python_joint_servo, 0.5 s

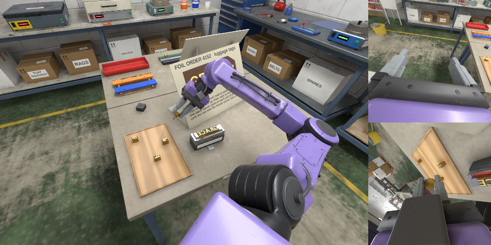R joints 132 111 61 114 -44 -91 89, 431 -421 1022, 43 50 -76, -67 -38 -63, 24. L joints 148 113 77 141 -68 -76 -149, 422 333 1236, 89 -29 -34, -35 -93 -12, 94. Torso joints 740. Base. Head -50 46. Camera 102 -62 1458, 45 -54 -71, -77 -64 0
right.servo_j([2.309, 1.946, 1.072, 1.994, -0.764, -1.584, 1.550])
right.gripper.move(0.024)
left.servo_j([2.585, 1.979, 1.340, 2.456, -1.187, -1.330, -2.599])
left.gripper.move(0.094)
torso.move(0.740)
base.move(0.000, 0.000, 0.000)
head.move(-0.872, 0.794)

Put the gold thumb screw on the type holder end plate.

right.servo_j([2.214, 2.231, 1.232, 1.781, -0.373, -1.856, 1.566])
right.gripper.move(0.000)
left.servo_j([2.585, 1.978, 1.342, 2.456, -1.186, -1.331, -2.597])
